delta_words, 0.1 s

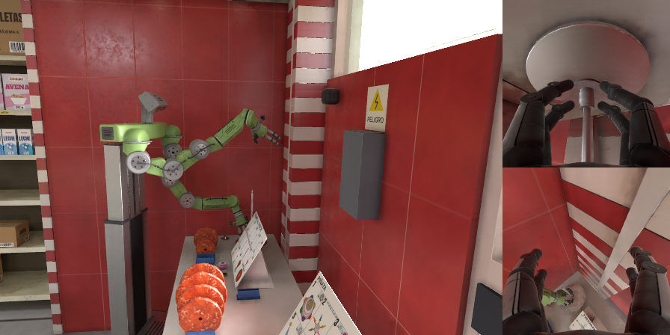R 99 171 1925, 48 55 68, 82 0 -58, 126, tips 18 -74 147, 18 74 147, -18 74 147, -18 -74 147. L -4 822 2029, 43 88 -20, 41 1 91, 37, tips 19 27 147, 18 -27 147, -18 -26 146, -18 27 146. Base. Camera 864, 0 17 98, 100 -1 0

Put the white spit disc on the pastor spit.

R right 0t500500500i500500500m500500500r500500500 L left 9 up 18 away 4 open 1t500500500i500501500m500500500r500500500 B500500500
